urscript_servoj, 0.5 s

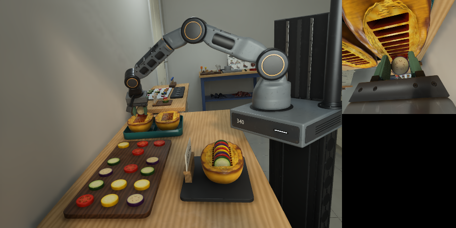R joints 50 56 71 -31 52 97, 380 -501 949, -25 -34 -91, 79 -62 1, 43. Torso joints 578. Base. Camera 902 586 1253, -52 -81 -27, -82 56 -10
servoj([0.8736, 0.9709, 1.2326, -0.5419, 0.9077, 1.6960])
rq_move(138)
set_torso([0.578])
set_base([0.000, 0.000, 0.0000])

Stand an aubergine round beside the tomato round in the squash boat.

servoj([0.8865, 0.9850, 1.2277, -0.5252, 0.8887, 1.6795])
rq_move(143)
set_base([0.000, 0.000, -0.0001])
